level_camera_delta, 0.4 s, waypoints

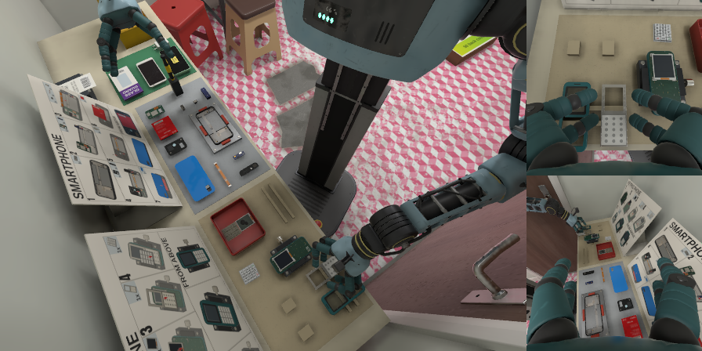R -283 400 480, 33 52 -79, -93 5 -36, 112, tips 19 -66 131, 19 66 131, -19 66 131, -19 -66 131. L 131 692 59, -51 80 -33, -55 -1 84, 38, tips 19 27 112, 19 -27 112, -19 -28 112, -19 27 111. Base. Camera 736, -2 90 43, 100 3 0

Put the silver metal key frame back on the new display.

R500500500 L500502500500499498501t500500500i500500500m500500500r500502500 B500500500
